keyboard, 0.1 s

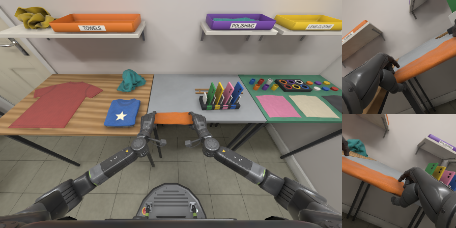R 115 566 416, -27 68 68, 0 -70 71, 35, tips 15 12 124, 15 81 126, 6 43 74, -10 41 66, -21 39 60. L -96 563 418, 14 70 70, 0 71 -71, 35, tips 15 -12 124, 15 -81 125, 7 -44 74, -10 -41 66, -21 -39 59. Base. Head 0 47. Camera 563, 0 78 63, 100 0 0

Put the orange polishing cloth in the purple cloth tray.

L> x1
